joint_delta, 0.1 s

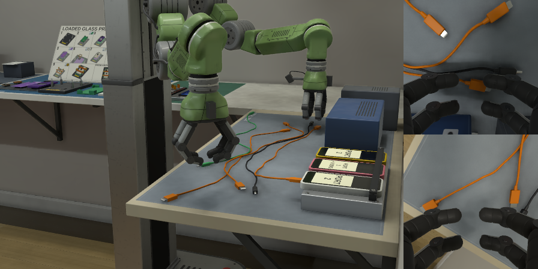R joints 54 17 9 86 123 145 28, 344 -563 922, 0 1 -100, 77 64 0, 19, tips 18 -17 131, 18 17 131, -18 18 130, -18 -18 131. L joints -22 -11 50 59 138 122 71, 461 41 883, 0 0 -100, -1 100 0, 26, tips 18 21 131, 18 -21 131, -18 -21 131, -18 21 131. Torso joints 810. Base. Camera 714 -1482 1251, -37 89 -26, 93 38 -2

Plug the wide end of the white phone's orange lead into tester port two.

R500501500499500500500501t500499500i500500500m500500500r500500500 L503516479491512479510501t500500500i500500500m500500500r500500500 B500500500
